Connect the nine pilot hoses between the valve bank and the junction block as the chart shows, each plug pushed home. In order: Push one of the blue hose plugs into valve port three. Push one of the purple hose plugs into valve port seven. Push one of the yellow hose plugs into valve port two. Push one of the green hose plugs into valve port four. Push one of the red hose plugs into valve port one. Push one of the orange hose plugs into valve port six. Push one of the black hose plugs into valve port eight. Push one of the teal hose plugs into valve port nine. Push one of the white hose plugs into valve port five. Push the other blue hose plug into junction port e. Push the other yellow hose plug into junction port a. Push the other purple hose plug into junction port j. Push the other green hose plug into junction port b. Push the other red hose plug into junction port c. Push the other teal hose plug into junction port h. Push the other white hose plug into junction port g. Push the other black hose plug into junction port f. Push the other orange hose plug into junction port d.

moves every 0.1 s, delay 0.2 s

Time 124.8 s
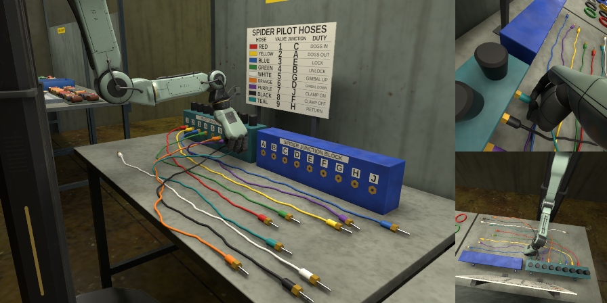C517 R506590554494593537554534423000t519551628i524569630m508554576r487551568e414526513

R500499500t503485500i499508500m500499512r500499509
Rt504485502i499510501r500499507
R499499500t501489502r500499506
R498496499i499502500m500500502
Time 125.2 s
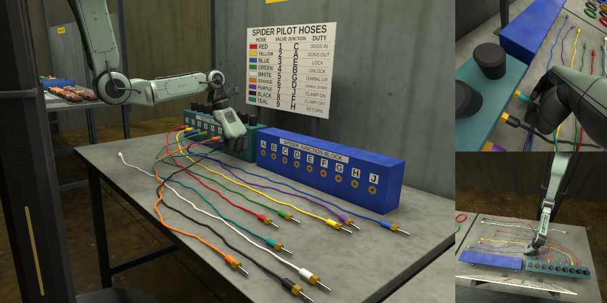C517 R506589554495592538555534424009t522537629i524577630m508552588r487549577e413527512

R498491498t500499500
R498487499500499500500i500499500
R493481498499497500500
R485478498498494500500
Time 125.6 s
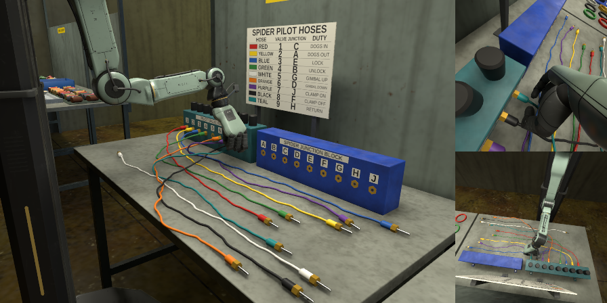C517 R505585553494593537556534425011t522535629i523578631m508552589r487549580e412527511

R471482502497489500500
R458488507495486501500
R451495509494484502500
R450501510494484503500
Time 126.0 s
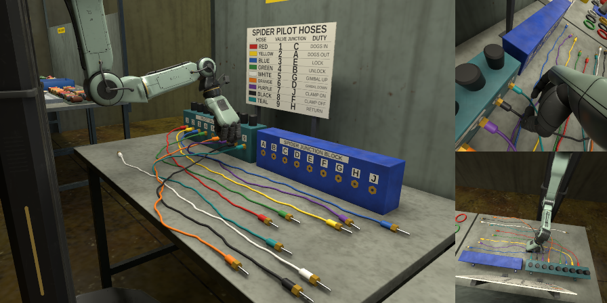C517 R493578554490594532566530431011t522535629i523577631m508552589r487549580e404528507

R450503511494484503500
R450503512494484503500
R449504512493485502500
R449504512494485501500
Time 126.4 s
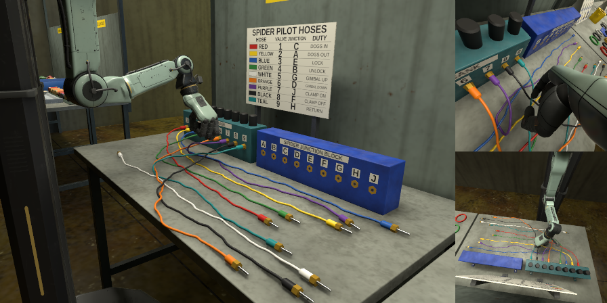C517 R471579558481596518580526446011t522535629i523577631m508552589r487549580e395527499

R451503510495485501500
R454503509496485501500
R457503508497486499500
R458503509499487498500
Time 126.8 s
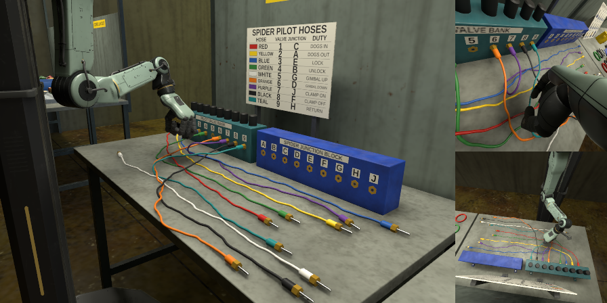C517 R449580563479598505590522463011t522535629i523577631m508552589r487549580e394526491

R460503509500487498500
R461503507501487498500
R462502506502487497500
R463502505502487497500
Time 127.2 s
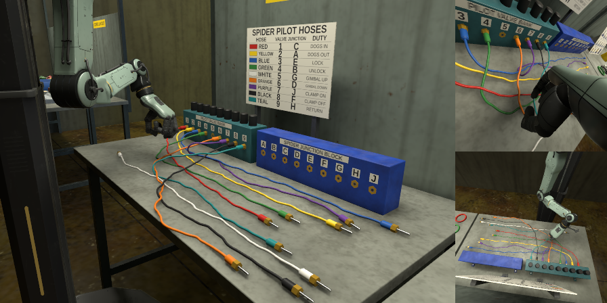C517 R432581566484599500597516481011t522535629i523577631m508552589r487549580e398525483

R463502506502486498500
R462503507503486498500
R461503508504486498500
R461503508504486498500
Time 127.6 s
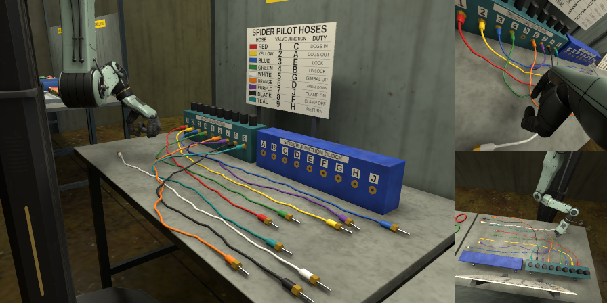C517 R414582569490600501599510504011t522535629i523577631m508552589r487549580e405524479

R460505507503485498500
R460511505503484498500
R466517502503484499500
R480522500501488500500
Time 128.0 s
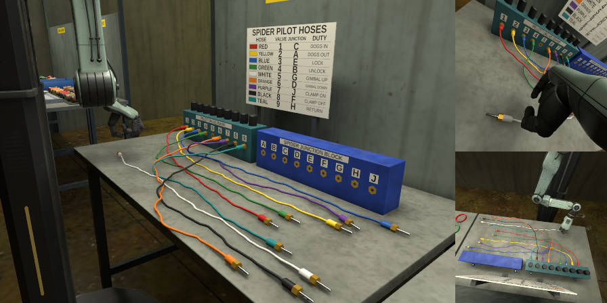C517 R397585572495600504596504527011t522535629i523577631m508552589r487549580e413524482

R492520500500493500500
R497511500
hold
R500500500500499501500
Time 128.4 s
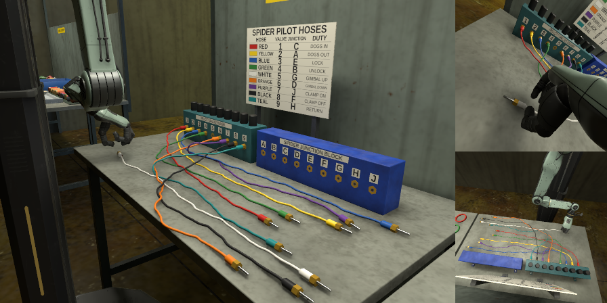C517 R394592572496600504593503536011t522535629i523577631m508552589r487549580e415524483

hold
hold
R501507503503504501500
R501514506505508503500
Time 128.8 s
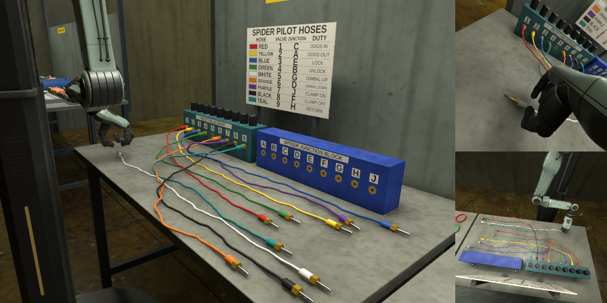C517 R394592572495600504593504537011t522535629i523577631m508552589r487549580e415524483

R501518507505509503500
R501520505504508502500
R500518502503504501500
R500513501t500502500i500498500
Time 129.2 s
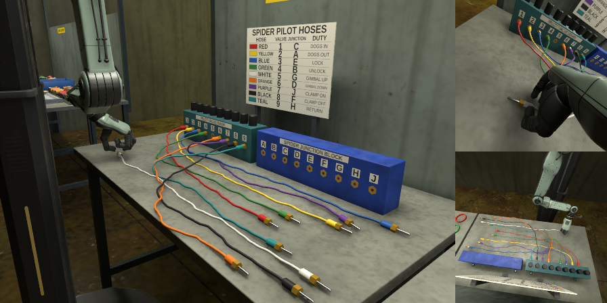C517 R394599575492599511597505525011t522535629i523577631m508552589r487549580e414525485

R500507500t500505500i501495500
Ri501495500
R500500500500501500500i501495500
Rt500499499i500498499
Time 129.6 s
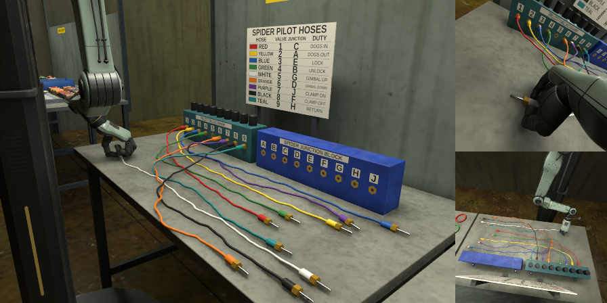C517 R394603575492599513597505525006t522538629i524573631m508552589r487549580e413525485

Rt500502497i500496497m500500498r500500498
Rt501507496i501493496m500500496r500500496
Rt501508497i501493497
Rt501509497i501492497m500500496r500500496
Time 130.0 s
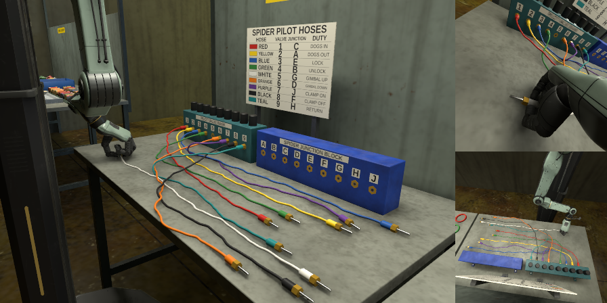C517 R394603575492599513597505524004t522539627i524571629m508552587r487549578e413525485

Rm500500496r500500497
Rm500500496r500500497
Rt501509497i502492497m500500496r500501497
R500498500m500500496r500501497
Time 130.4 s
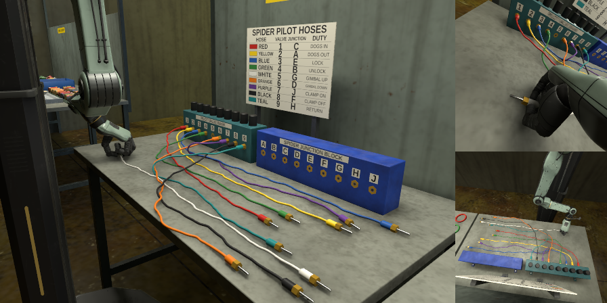C517 R394603575492599513597505524003t522539628i524570630m508553582r487549573e413525485

R500496500
R500493500i501491496m500501497r500501497
R500490500
R500483500
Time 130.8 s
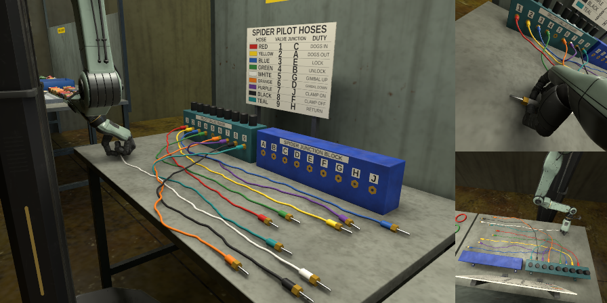C517 R394601575492599513597505524003t522540628i525570630m508553578r487550570e413525485

R500478500t501509496m500501499r499501499
R500485500500499500500
hold
hold
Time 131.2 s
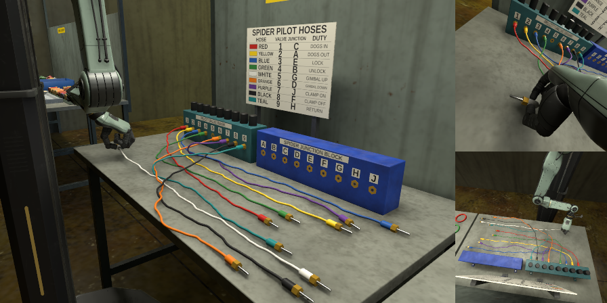C517 R394594575492599513597505524003t522540628i525570630m508554576r486551568e414524484

hold
hold
R501486501500504501500
R504474502500508501500
R514475503500512501500
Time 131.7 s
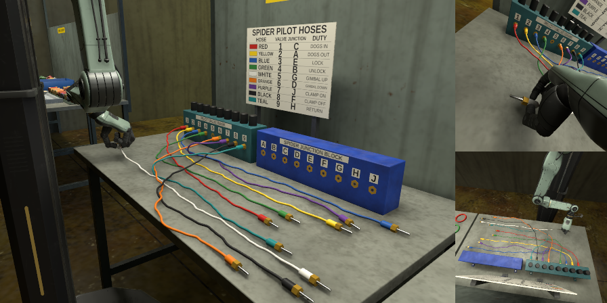C517 R394590576492599513598506521004t522540628i525570630m508554576r486551568e414524484

R524482505499516501500
R531490505499518502500
R534495505500519502500
R535498505500519501500
